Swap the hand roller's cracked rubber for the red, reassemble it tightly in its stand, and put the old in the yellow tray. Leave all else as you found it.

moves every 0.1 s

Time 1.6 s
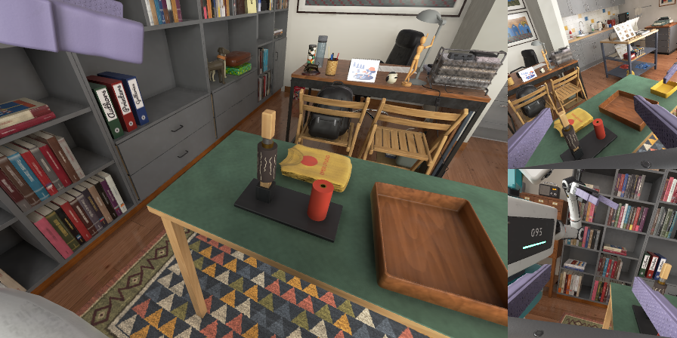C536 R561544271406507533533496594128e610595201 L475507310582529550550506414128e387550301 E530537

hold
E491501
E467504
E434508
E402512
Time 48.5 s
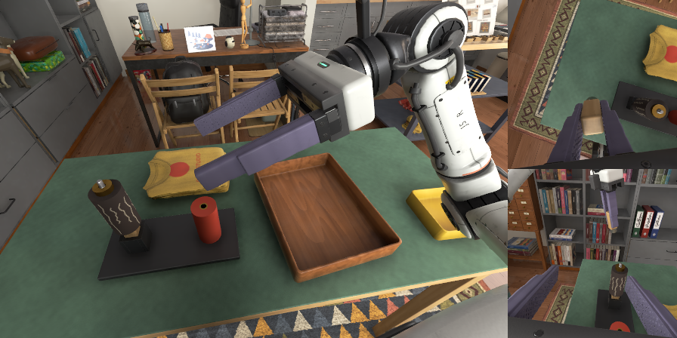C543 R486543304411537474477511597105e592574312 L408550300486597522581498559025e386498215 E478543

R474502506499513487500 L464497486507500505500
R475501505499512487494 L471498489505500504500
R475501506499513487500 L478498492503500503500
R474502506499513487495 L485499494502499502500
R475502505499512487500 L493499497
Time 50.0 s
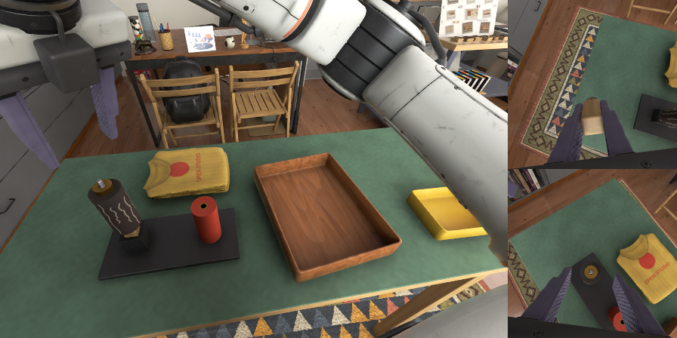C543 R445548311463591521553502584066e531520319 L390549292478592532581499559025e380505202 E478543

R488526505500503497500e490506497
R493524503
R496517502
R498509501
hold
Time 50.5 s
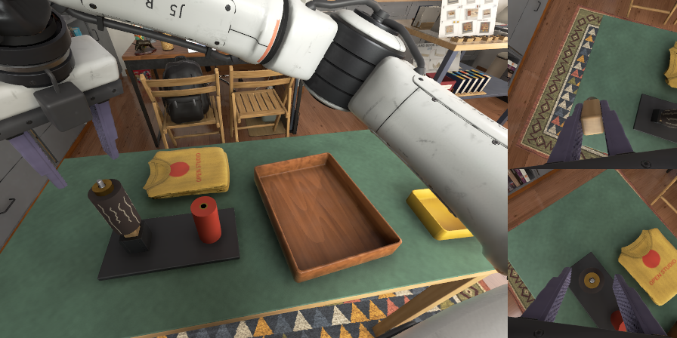C543 R439560314469592522558500582066e528524318 L390549292478592532581498559025e380505202 E478543

hold
hold
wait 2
R500506500500501500492
R501514500500501500481
R501519501
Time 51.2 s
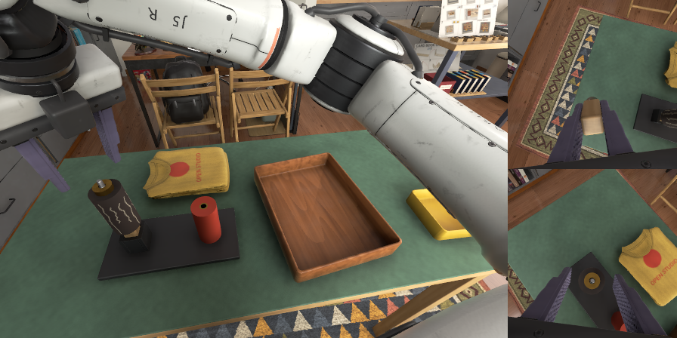C543 R439563314469592523558500581066e528525319 L390549292478592532581498559025e380505202 E478543

R501521501499500500480
R501518500
R500513500
R500506500
R500502500
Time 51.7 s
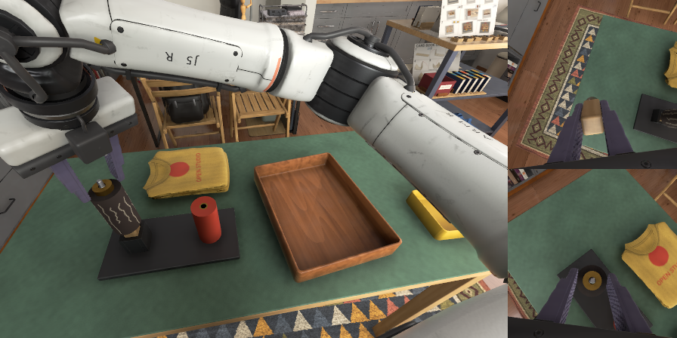C543 R440571314469592522558500581046e530530320 L390549292478592532581498559025e380505202 E478543

hold
R500500500500500500460
R500500500500500500460
R500500500500500500460
hold
R500500500500500500471
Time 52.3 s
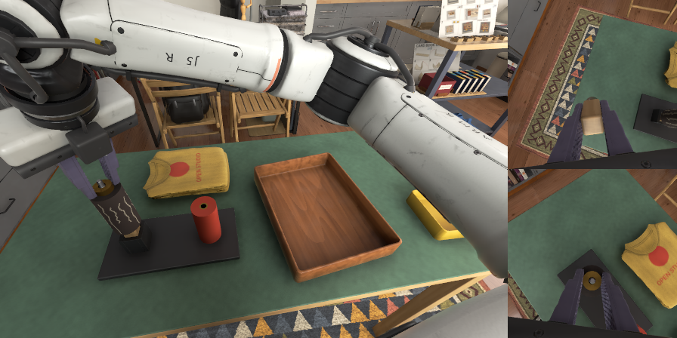C543 R440571314469592522558500581028e530530320 L390549292478592532581499559025e380505202 E478543

hold
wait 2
R500491500
R501482499
R508477495
R516478491
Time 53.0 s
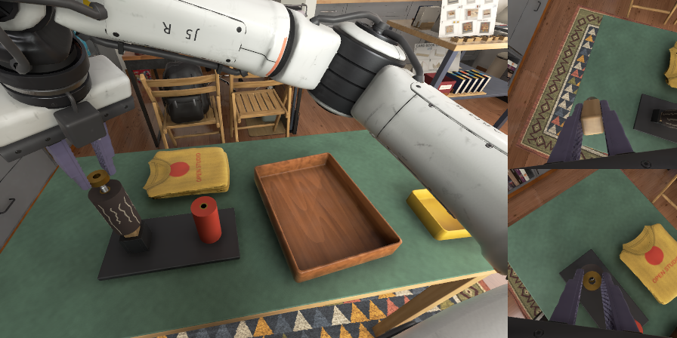C543 R442563313468592522558501581028e530526320 L390549292478592532581498559025e380505202 E478543

R529489485
R537504481
R529526485500500499500
R515543492
R505551497
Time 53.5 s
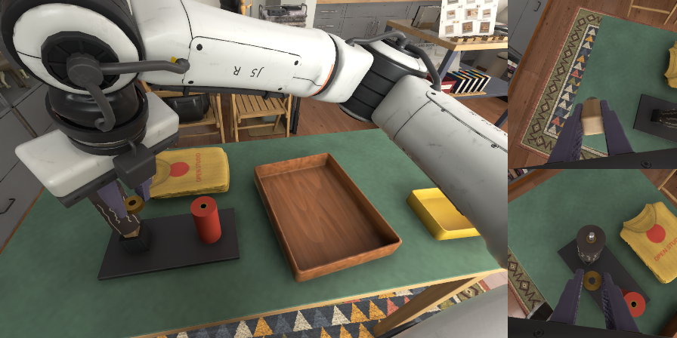C543 R455574306469592523558500581028e540531324 L390549292478592532581498559025e380506202 E478543

R501552499
R501552499
R501551500
R500547500
R500543500
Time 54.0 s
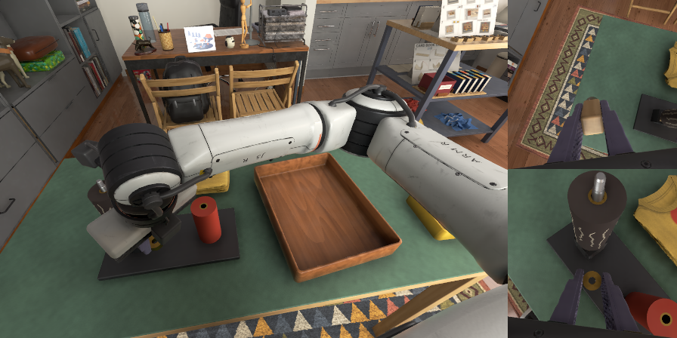C543 R455602306469592522558500581028e543546325 L390549292478592532581498559025e380505202 E478543

R500535500
R500527500
R500520500
R501514500500500500522
R501507500
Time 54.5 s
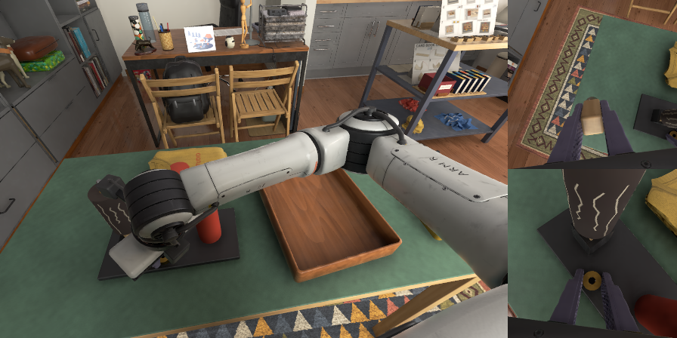C543 R455614306469592522558500581028e544554324 L390549292478592532581499559025e380505202 E478543

hold
hold
hold
hold
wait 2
R500490500
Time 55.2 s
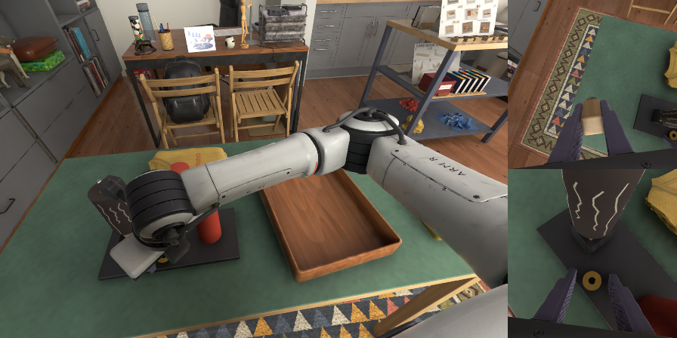C543 R455614306469592522558500581050e544554324 L390549292478592532581499559025e380505202 E478543

R500479500500500500507
R500466500
R500455500500500500517
R500448500
R500446500500500500528
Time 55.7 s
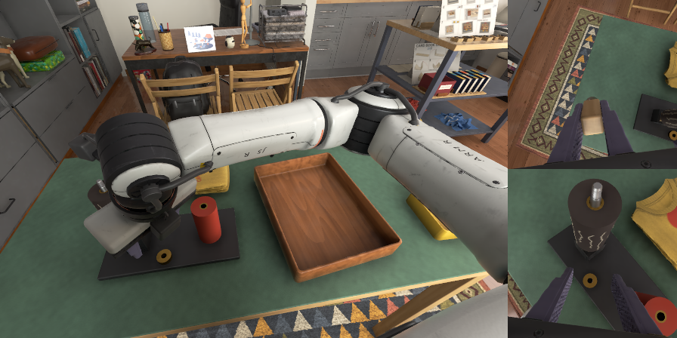C543 R455594306468592522558500581067e543544325 L390549292478592532581499559025e380505202 E478543

R499446500
R497448501500500500507
R487455507
R476465513
R470482516
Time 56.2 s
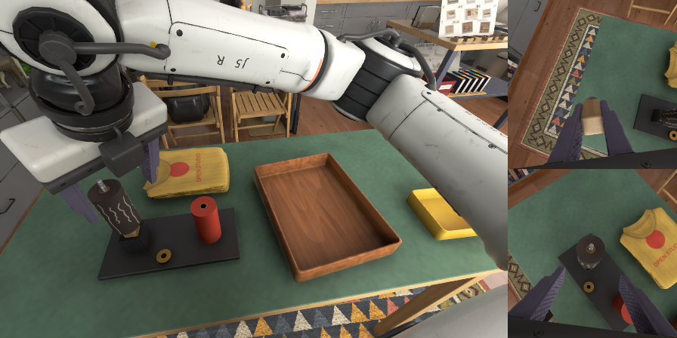C543 R450568309468592522558500581085e536529323 L390549292478592532581499559025e380505202 E478543

R471496516
R477503513
R484503510
R491502505
hold
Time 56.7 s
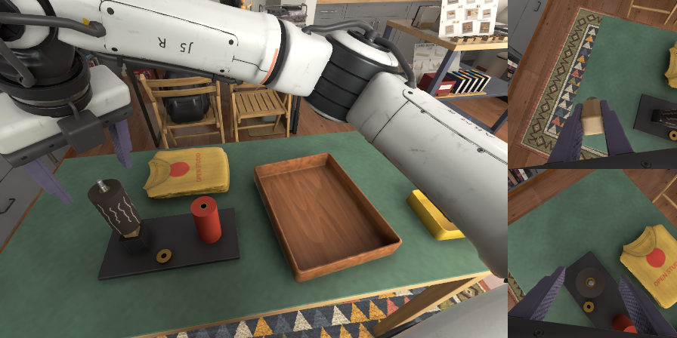C543 R439568315469592522558500581085e529528320 L390549292478592532581499559025e380505202 E478543

hold
hold
R500507501500500500496
R500514500500500500489
R501521500
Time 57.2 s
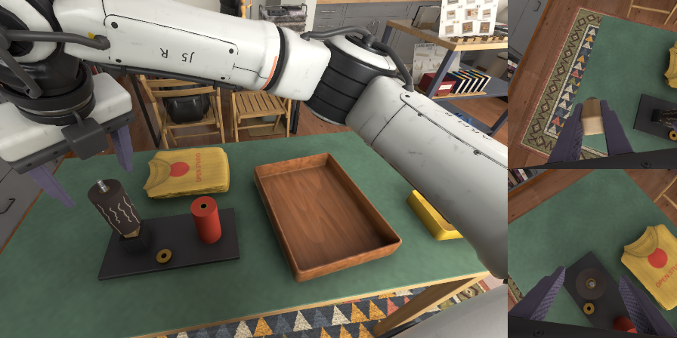C543 R439571315468592522558500581085e529530320 L390549292478592532581498559025e380505202 E478543

R501526500500500500483
R500526500
R500523500
R500517500
R500512500
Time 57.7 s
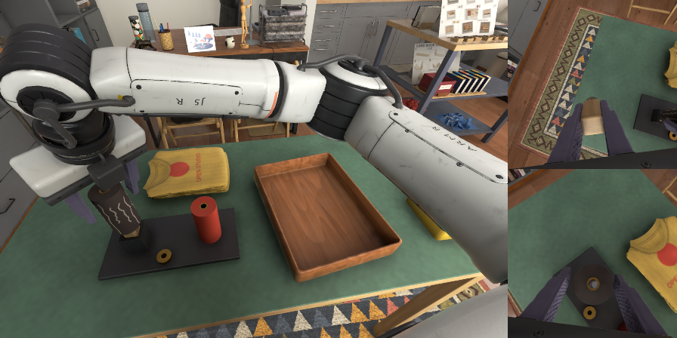C543 R439583315469592522558500581068e530536321 L390549292478592532581498559025e380505202 E478543

R500506500
hold
hold
R500500500500500500460
R500500500500500500460
R500500500500500500460
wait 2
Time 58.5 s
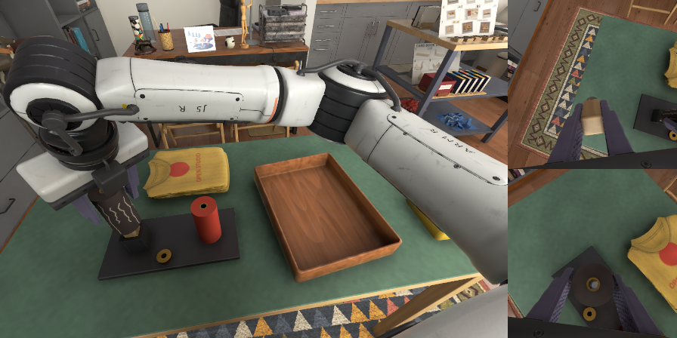C543 R439585315468592522558500581049e530537321 L390549292478592532581499559025e380505202 E478543

R500500500500500500460
R500500500500500500490
R500500500500500500490
R500500500500500500490
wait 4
R500491500
R500480500
R500466500500500500500
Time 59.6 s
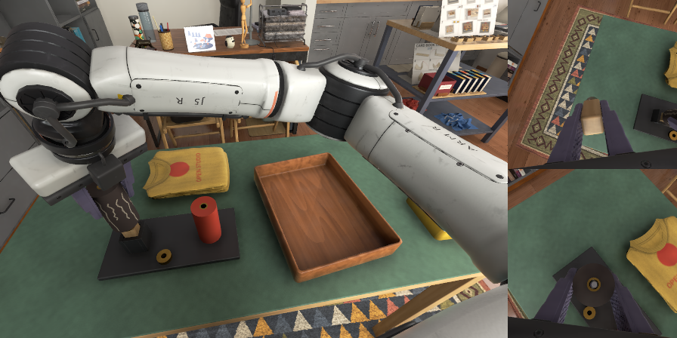C543 R439581315468592522558500581048e530535321 L390549292478592532581499559025e380505202 E478543

R500457500
R500452500
R500451500
R500451501
R503454504
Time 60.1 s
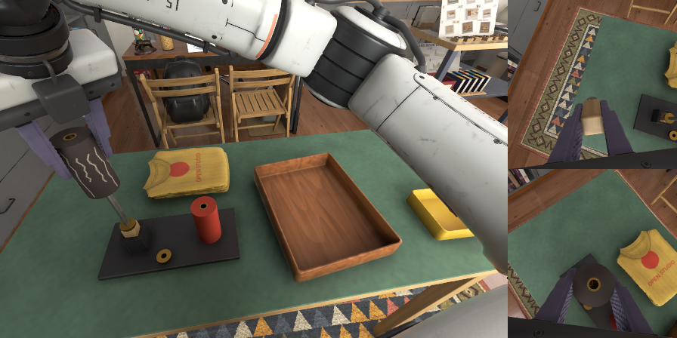C543 R439556315469592522558500581048e527521318 L390549292478592532581499559025e380505202 E478543

R513467517
R524482531
R531493540
R532499542
R532504541500502500500
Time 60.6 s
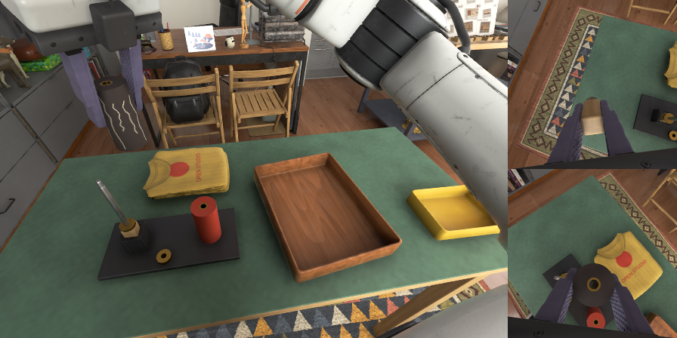C543 R449546329468592522558500581048e539519321 L390549292478592533581498559025e380505202 E478543

R532509540500504500500
R531517539500507499500
R530523538501509499500
R529526537501510500500
R529527536500511500500
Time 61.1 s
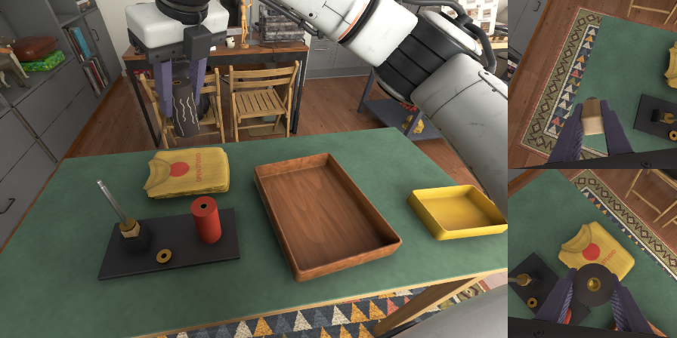C543 R467557354472592527568500573048e554526326 L390549292478592533581498559025e380506202 E478543

R529528535500511500500
R528528535500511500500
R528528535500511500500
R528528535500511500500
R528529535501511500500
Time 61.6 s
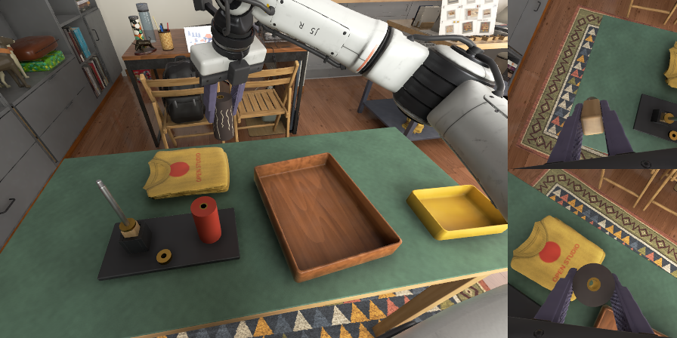C543 R483573374478592531582501557048e564535327 L390549292478592532581498559025e380506202 E478543

R527531533501511500500
R524534528500509500500
R519537523500507500500
R513535515501505499500
R507531508
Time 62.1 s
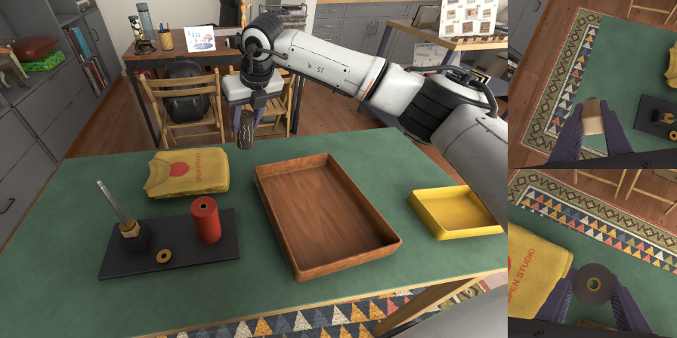C543 R494593388484592534590500543048e569543327 L390549292478592532581499559025e380505202 E478543

R503523504500501500500
R501516501
R500507499
hold
hold
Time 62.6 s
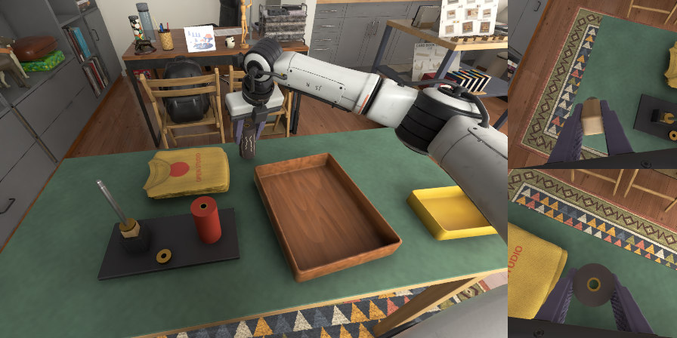C543 R495600389484592534590500543048e569547327 L390549292478592532581499559025e380505202 E478543

hold
hold
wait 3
R500505499501500501500
R500512499
R501514500
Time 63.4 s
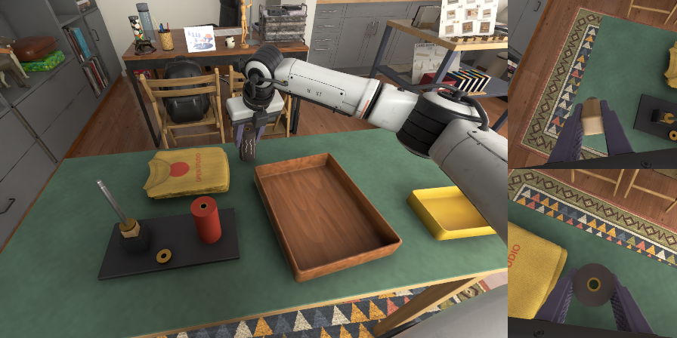C543 R495603389483592535590500543048e570548327 L390549292478592532581499559025e380505202 E478543

R500512500500500500529
R500506500
R500501500
hold
hold
hold
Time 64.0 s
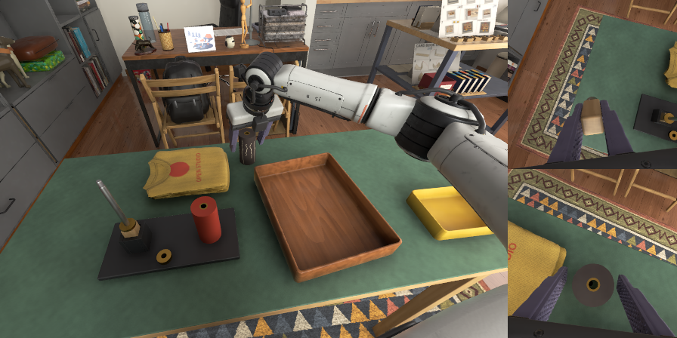C543 R495606389483592535591500543077e570550326 L390549292478592532581499559025e380505202 E478543

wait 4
R500501500
hold
hold
hold
R500491500
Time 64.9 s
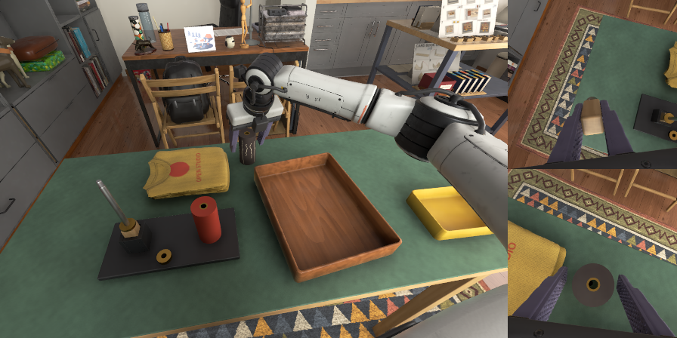C543 R495606389483592535591500543077e570550326 L390549292478592532581499559025e380505202 E478543

R500481500
R500469500
R500460498
R497458489500498500500
R494463479500497500503
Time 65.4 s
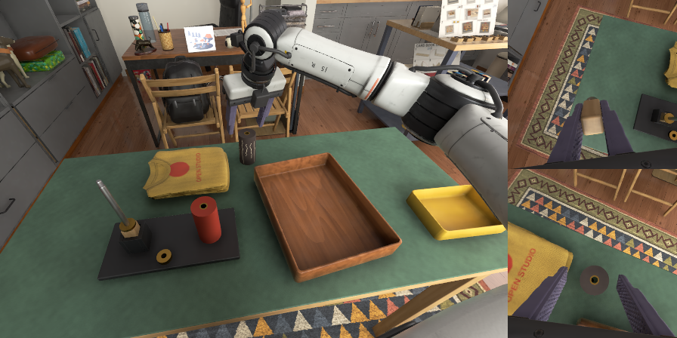C543 R494587386482592535590500544077e570542327 L390549292478592532581499559025e380505202 E478543

R490478466499495499500
R487493456499494499500
R485500451499493499500
R485501450499493499500
R485501450498493500500
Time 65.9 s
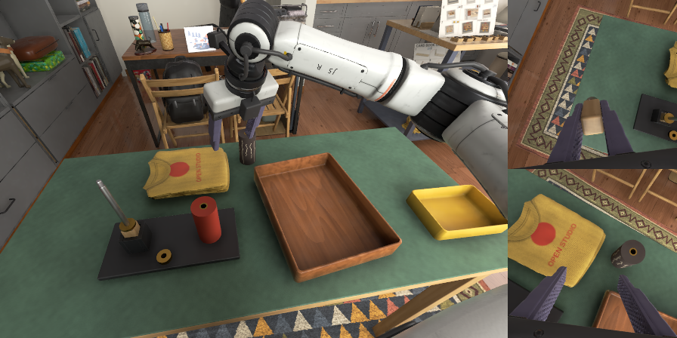C543 R487583361480592533584499555080e572541327 L390549292478592532581498559025e380505202 E478543

R485501450498492500500
R485501450498492499500
R484501450498493499504
R485501452499493499500
R486501456499493500500
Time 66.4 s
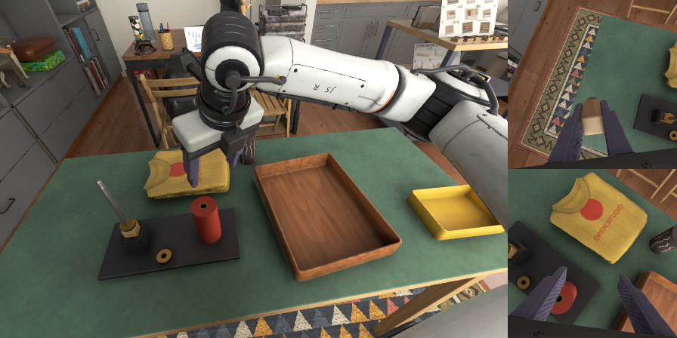C543 R480584336477593529576499565080e567541327 L390549292478592532581499559025e380505202 E478543

R489502462498494500500
R491504469498495499500
R494507480
R497508489499499500500
R498505495
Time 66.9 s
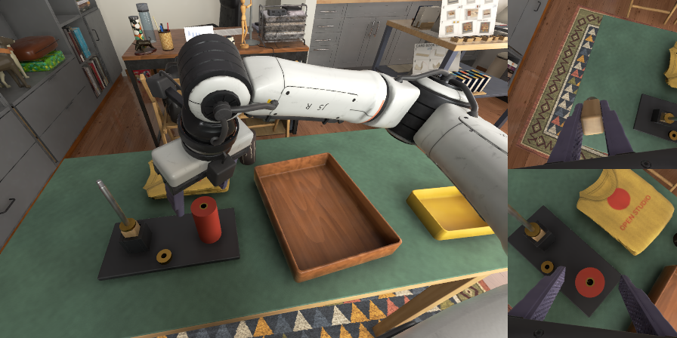C543 R476586322475594525571500570084e562542328 L390549292478592532581499559025e380505202 E478543

R499502498
hold
hold
R500506501500500500496
R500514501500500500489
R500521500
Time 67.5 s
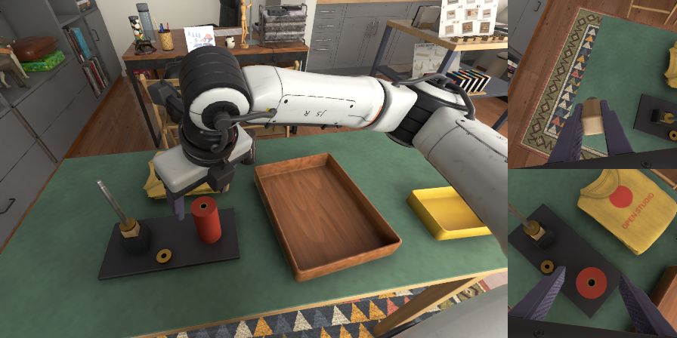C543 R476589322475594525571500570084e562544327 L390549292478592532581498559025e380505202 E478543

R500525500500500500483
R500525501
R501522500
R500517500
R500512500
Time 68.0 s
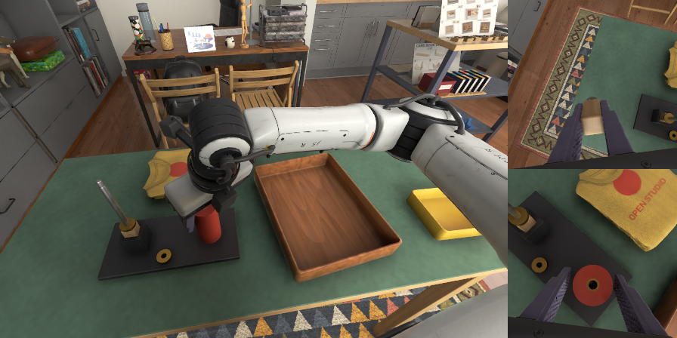C543 R476602322475594525571500570067e563551327 L390549292478592532581498559025e380505202 E478543

R500506500
R500502500
hold
R500500500500500500460
R500500500500500500460
R500500500500500500460
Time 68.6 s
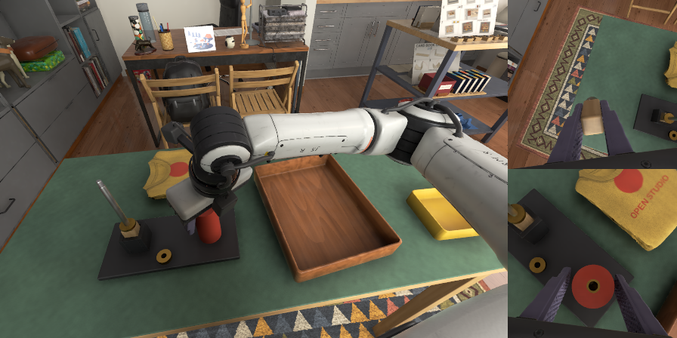C543 R476604322475594525571500570064e564552327 L390549292478592532581498559025e380505202 E478543

hold
R500500500500500500460
R501500500500500500490
R501500500500500500490
R500500500500500500490
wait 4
R500491500
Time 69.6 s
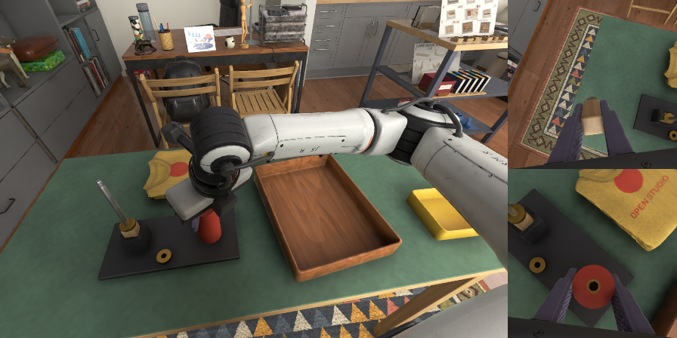C543 R476604322475594525571500570050e564552327 L390549292478592532581499559025e380505202 E478543

R500480500
R499465500
R498454499
R495448499
R491448499
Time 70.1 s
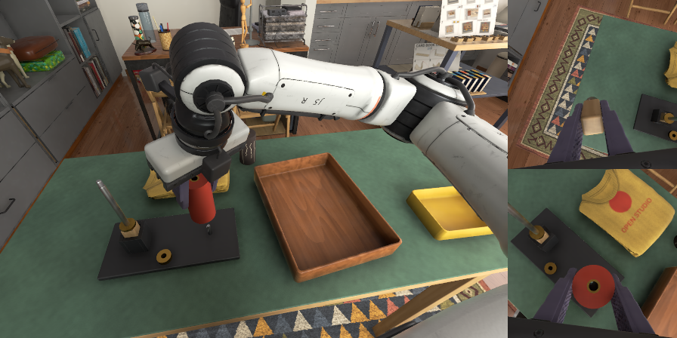C543 R474581321475594525571500570050e560542328 L390549292478592532581499559025e380505202 E478543

R489448498e485461499
R488448498e486455496
R485448497501499500500e485452492
R481451497501498500500e481456489
R471459495501497501500e473468488
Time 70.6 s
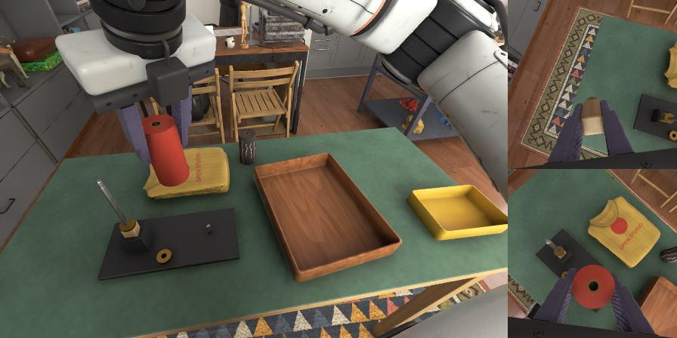C543 R466554320475594525570499572050e551519324 L390549292478592532581499559025e380505202 E478543

R461470493500495501500e464480487
R454483493500492500500e460488486
R453494492501491501500
R459502493501493501500
R468507495501495501500
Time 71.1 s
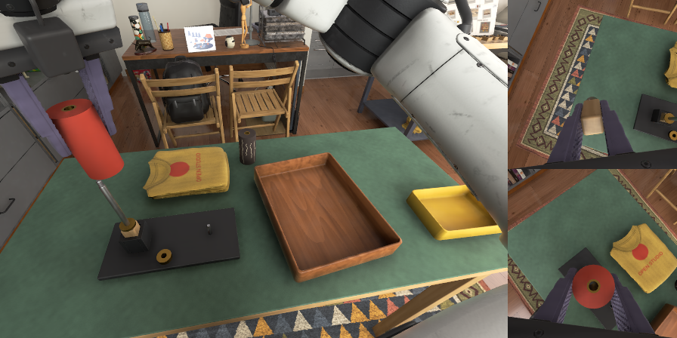C543 R443549315473594521560499580050e531512316 L390549292478592532581499559025e380505202 E478543

R481511497500497501500
R492512499500498501500
R499508501
hold
hold
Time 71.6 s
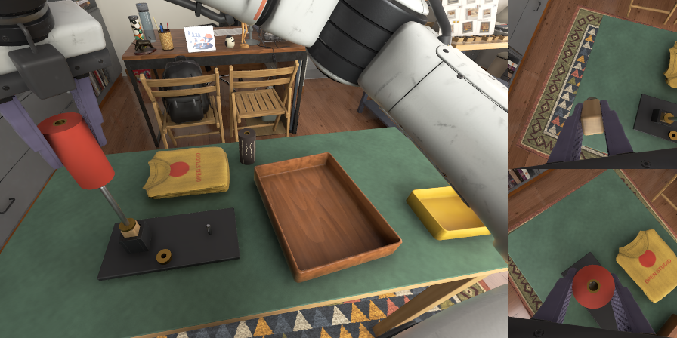C543 R439553314471594520558500582050e528515316 L390549292478592532581498559025e380505202 E478543

R500499499
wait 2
R500500500
R500502501500501500500
R500504501
R500504500
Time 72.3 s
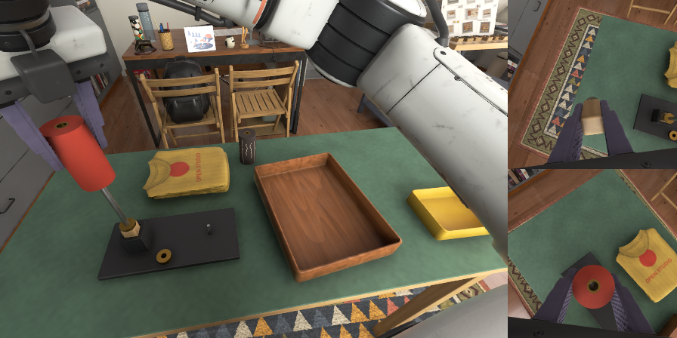C543 R439554315472594520558500581050e527515316 L390549292478592532581498559025e380505202 E478543

R500504500
R501504500
hold
R500500500
hold
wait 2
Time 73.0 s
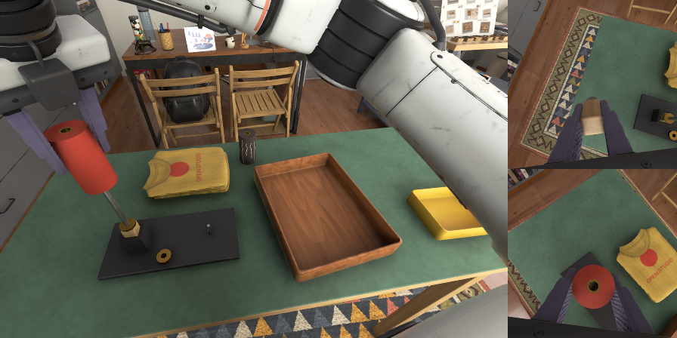C543 R439556315472594520558500581050e528516316 L390549292478592532581498559025e380505202 E478543

R500507499
R500517499
R500527500
R501534500
R501537500
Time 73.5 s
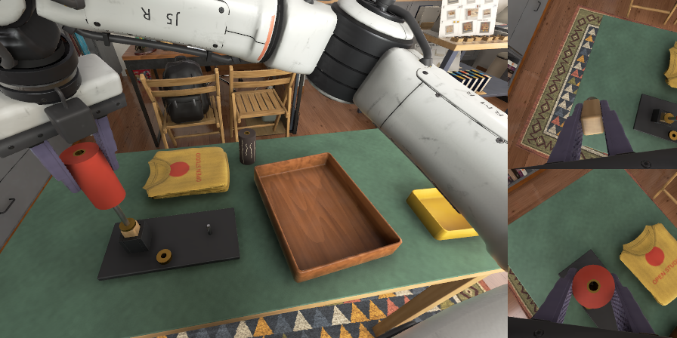C543 R439567315472594521558500581050e529522318 L390549292478592532581498559025e380505202 E478543

R500536500
R500530499
R500524499
R501517499
R501512500500500500526
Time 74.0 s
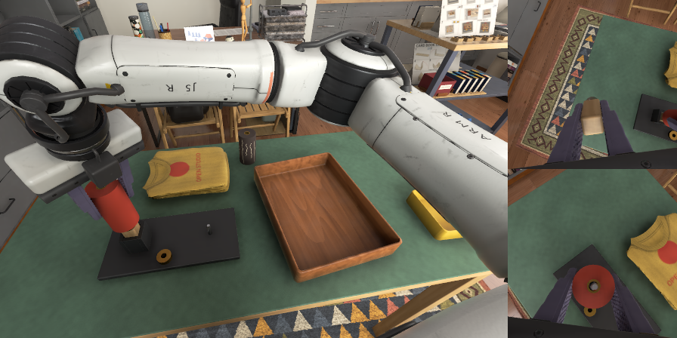C543 R439582314472594521558500581050e530530320 L390549292478592532581498559025e380505202 E478543

R500506500
R500502500
hold
hold
hold
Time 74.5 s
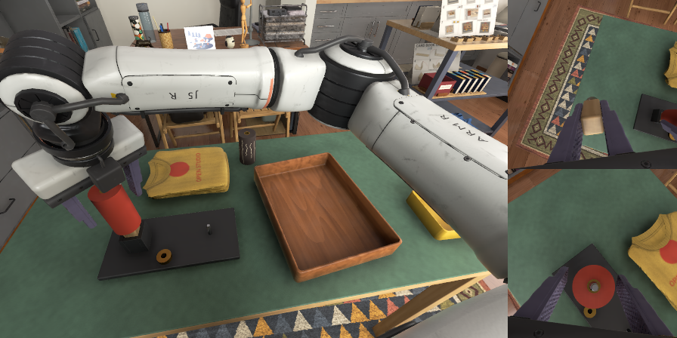C543 R439585314472594521558500581076e530531320 L390549292478592532581499559025e380505202 E478543

hold
hold
R508499496
R517497491501500501500
R528497485501499502500
R535502481501499502489
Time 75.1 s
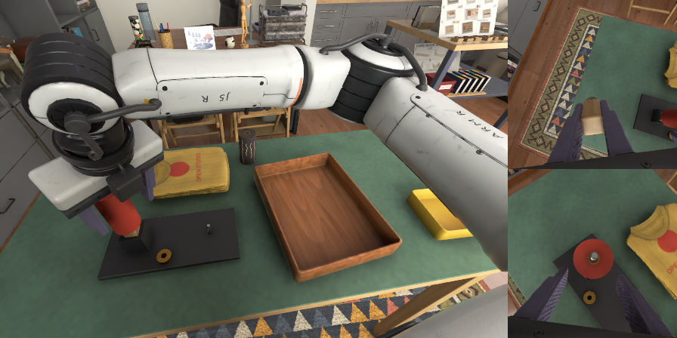C543 R448584310469593522558500582076e536530323 L390549292478592533581498559025e380505202 E478543

R530519484501500501500
R519536490500500500482
R508539495
R502534498500500500482
R500526500
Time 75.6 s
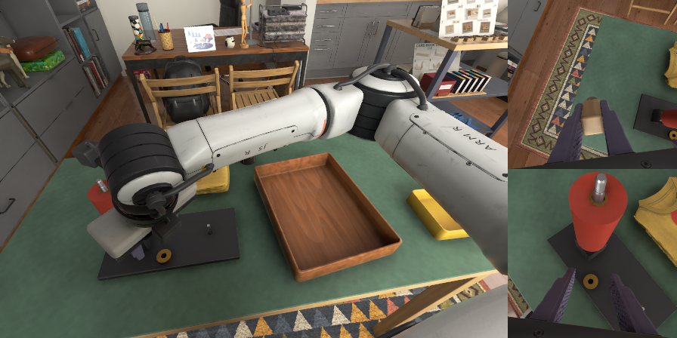C543 R455601306468592523558500582054e543539325 L390549292478592532581498559025e380505202 E478543

R501518500
R500509500
hold
hold
hold
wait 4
